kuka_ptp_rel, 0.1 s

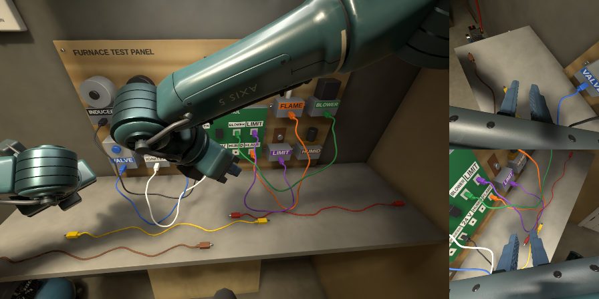R joints 129 -4 -108 101 -79 100 -38, 400 -12 232, 45 -50 -74, -74 -68 1, 20. L joints 112 69 -115 138 -127 105 -62, 394 366 157, 42 58 -70, 80 -59 -1, 20. Torso joints 383. Base. Head 0 35. Camera 117 0 478, 81 0 -58, 0 -100 0

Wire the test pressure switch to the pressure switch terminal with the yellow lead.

R: PTP_REL {A1 -0.25, A2 -0.32, A3 -2.50, A4 0.61, A5 1.83, A6 -0.92, A7 3.77}
L: PTP_REL {A1 -1.01, A2 -0.65, A3 -0.24, A4 -0.03, A5 1.07, A6 1.94, A7 4.23}
